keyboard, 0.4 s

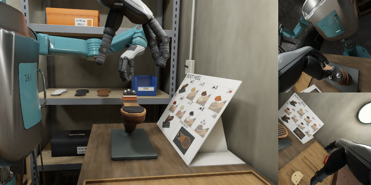R -16 -4 400, 0 100 0, 97 0 24, 96, tips 15 -12 123, 21 106 124, 4 106 125. L -44 67 826, 0 100 0, 49 0 87, 19, tips 15 -29 124, 24 -64 125, 6 -64 125. Base. Camera 314, 0 15 99, 100 -2 0

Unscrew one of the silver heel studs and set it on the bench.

L> a1 f2 s2 e14 x1
